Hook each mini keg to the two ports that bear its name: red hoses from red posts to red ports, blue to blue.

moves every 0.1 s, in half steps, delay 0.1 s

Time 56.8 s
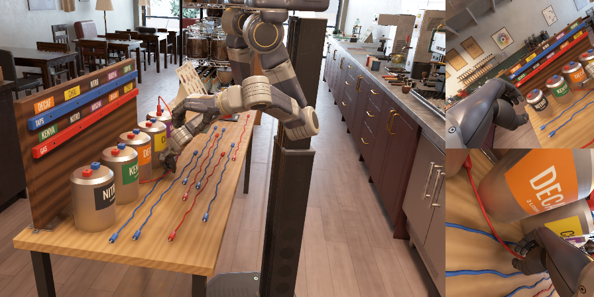C522 R451675621521593530419500558014t515533625i521561626m504562625r487564621l473565610e523595630 L479583499459588526582547469027t515474625i521433625m504432625r488432621l472430609e564587526

Rt500505500i500494500m500495500r500496500l500494500
Rt500506500i500493500m500495500r500496500l500494499
Rt500507499i500493499m500495500r500496500l500494499
Rt500507499i500493498m500494499r500496500l500494500
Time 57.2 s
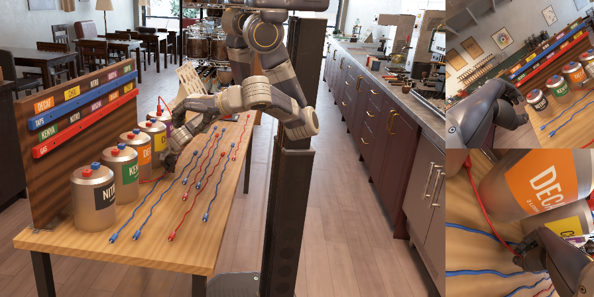C522 R451675621521593530419500558001t515539625i522554626m504556626r487559621l473557609e523595630 L479583499459588526582547469027t515474625i521433625m504432625r488432621l472430609e564587526

Rt500503499m500493499r500496500
Ri499496499m500492499r500495500l500496500
Rt499505498i499497499m500494498r500495500
Rt500514496i498493498r500493500
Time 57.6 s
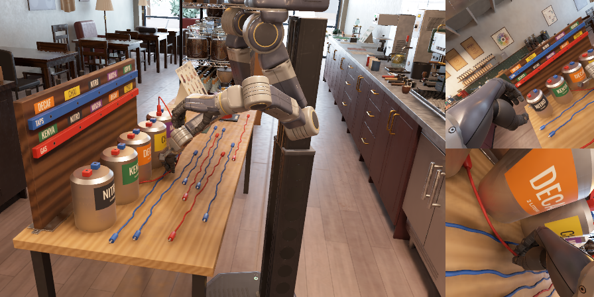C522 R451675621521593530419500558000t516537626i522552626m503553627r487554621l472551609e523595630 L479583499459588526582547469027t515474625i521433625m504432625r488432621l472430609e564587526

Rt501522493i498489496m501495497
Rt502527490i498486495m501493496
hold
hold
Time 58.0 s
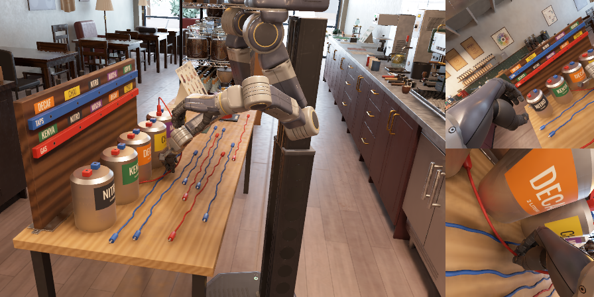C522 R451675621521593530419500558000t515539626i521552626m503552627r487548622l472549609e523595630 L479583499459588526582547469027t515474625i521433625m504432625r488432621l472430609e564587526

hold
R521480508500496500500
R540458516500492500500
R546452518500492500500
